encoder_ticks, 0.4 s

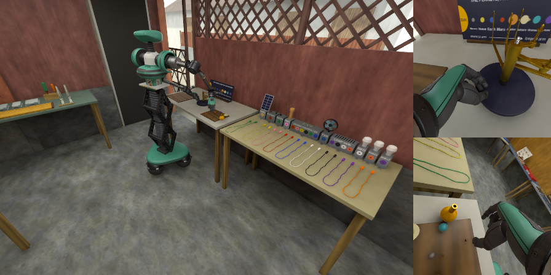R joints 39 91 -87 90 -112 74 -25, 168 -621 899, 0 0 -100, -80 -60 1, 35, tips 15 13 124, 15 81 125, 6 43 68, -10 40 60, -22 40 54. L joints 36 -6 -81 55 -10 -45 118, 448 -195 841, 12 -51 -85, -97 -25 1, 6, tips 15 -37 124, 24 -57 125, 6 -57 125, -10 -40 66, -21 -39 60. Torso joints 430. Base. Camera -1267 -1608 1659, 68 51 -53, 59 -80 -1
2495,3082,1053,3074,775,2891,1764,35,15,13,124,15,81,125,6,43,68,-10,40,60,-22,40,54,2456,1977,1127,2674,1931,1534,3387,6,15,-37,124,24,-57,125,6,-57,125,-10,-40,66,-21,-39,60,430,0,0,2048

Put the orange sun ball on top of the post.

2504,3104,1067,3095,781,2913,1752,36,15,12,124,15,81,125,6,43,73,-10,41,64,-21,39,59,2455,1963,1126,2634,1931,1554,3392,15,15,-37,124,24,-57,125,6,-77,132,-10,-40,66,-22,-39,60,430,0,0,2048
